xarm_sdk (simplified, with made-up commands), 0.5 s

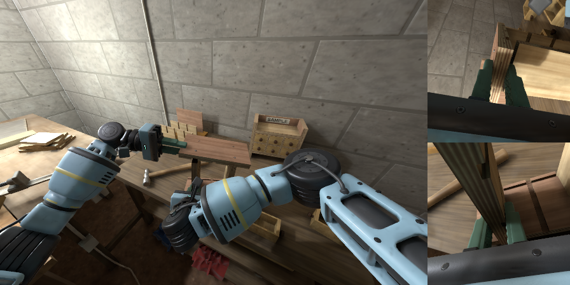R 551 38 883, 88 -8 -46, -14 -99 -9, 18. L 565 64 1063, -16 -98 -16, 2 16 -99, 18. Base. Head -4 35. Camera 201 -7 1331, 82 -6 -57, -7 -100 0
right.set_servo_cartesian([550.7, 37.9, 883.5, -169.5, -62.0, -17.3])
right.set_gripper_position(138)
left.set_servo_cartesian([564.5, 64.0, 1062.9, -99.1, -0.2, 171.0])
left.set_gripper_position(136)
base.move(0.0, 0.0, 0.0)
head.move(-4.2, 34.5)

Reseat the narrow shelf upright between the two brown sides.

right.set_servo_cartesian([550.6, 37.7, 883.4, -169.5, -62.1, -17.3])
right.set_gripper_position(3)
left.set_servo_cartesian([564.4, 63.7, 1063.0, -98.7, -0.1, 171.0])
left.set_gripper_position(337)
base.move(-0.1, 0.2, 0.0)
head.move(-4.1, 34.5)
